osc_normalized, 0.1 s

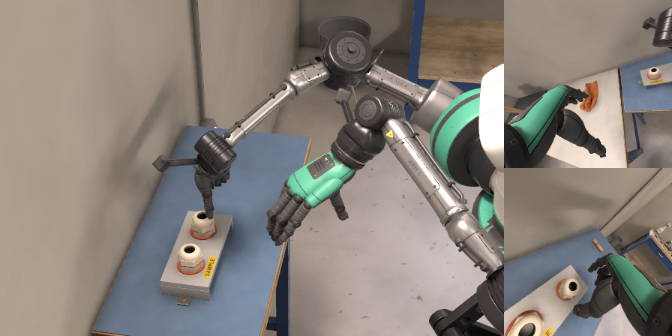R 579 -365 129, 0 0 -100, -12 -99 0, 50, tips 15 2 124, 14 92 126, 6 43 71, -10 41 60, -22 39 55. L 488 -1 345, 0 0 -100, -100 0 0, 96, tips 15 12 123, 21 -106 124, 4 -106 125, -13 -107 122, -28 -104 102. Camera 845 956 1243, -21 -76 -61, -96 29 -3

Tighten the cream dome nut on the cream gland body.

[-0.080, 0.037, 0.094, 0.001, -0.005, 0.002, -0.08, 0.000, 0.000, 0.000, 0.000, 0.000, 0.000, 0.000, 0.000, 0.000, 0.000, -0.010, 0.009, 0.005, -0.001, 0.013, 0.000, 0.000, 0.000, 0.000, 0.000, 0.000, -1.00, 0.000, 0.000, 0.000, 0.000, 0.000, 0.000, 0.000, 0.000, 0.000, 0.000, 0.000, 0.000, 0.000, 0.000, 0.000]
